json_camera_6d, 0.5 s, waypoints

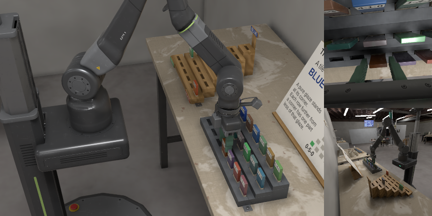R 200 109 1378, 3 80 60, 20 58 -79, 45. Base. Camera 1802, -3 -80 -59
{"arm": {"position": [0.200, 0.109, 1.378], "rotation": [0.980, -0.142, 0.139, 0.196, 0.579, -0.791], "gripper": 0.045}, "base": [0.000, 0.000, 0.000]}

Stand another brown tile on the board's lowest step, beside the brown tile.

{"arm": {"position": [0.200, 0.113, 1.380], "rotation": [0.980, -0.141, 0.140, 0.196, 0.579, -0.791], "gripper": 0.005}, "base": [0.000, 0.000, 0.000]}
